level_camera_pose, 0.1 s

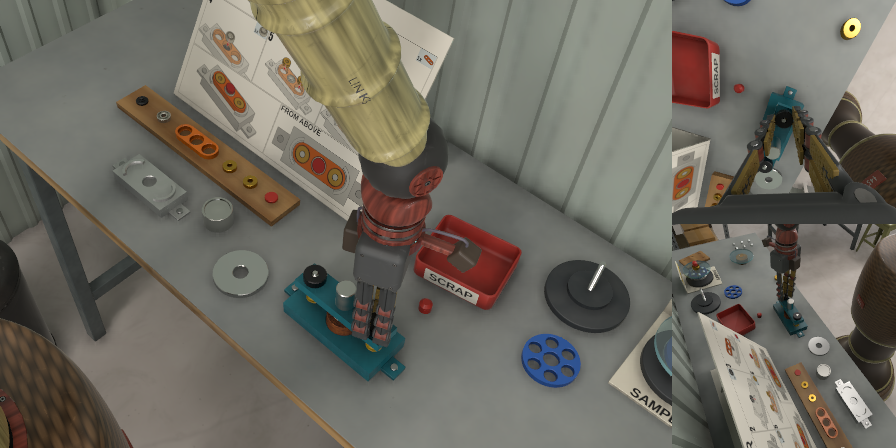R 82 780 501, 0 100 0, -33 0 -94, 27. Camera 867, 3 77 64, 100 -4 0
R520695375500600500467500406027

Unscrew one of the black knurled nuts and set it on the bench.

R521695375499600500512500401038
